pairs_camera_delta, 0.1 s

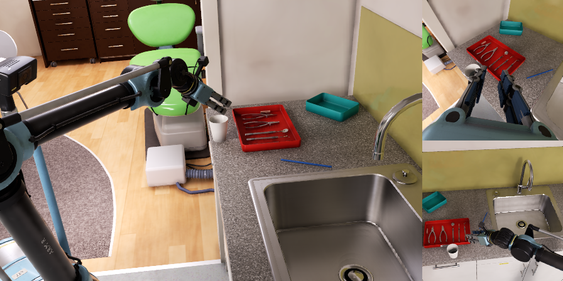R 23 -117 1369, 53 25 81, 66 48 -58, 34. Camera 752, -6 -88 -48

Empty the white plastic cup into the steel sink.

position x=+12 y=-2 z=+49 rotation rx=+0.7 ry=-3.6 rz=-7.1
